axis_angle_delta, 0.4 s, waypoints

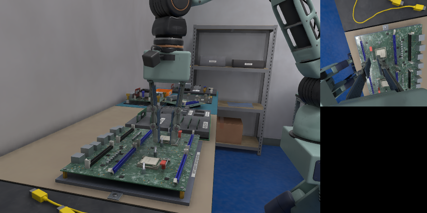R 452 287 81, 0 0 -100, 100 7 0, 24. Base. Camera 354 792 252, 21 -96 -21, -97 -22 3

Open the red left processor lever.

position: -0.5 3.0 -4.2; rotation: 0.06 -0.01 -1.00 4.6; gripper: 2.5
base: 0.0 0.0 0.0
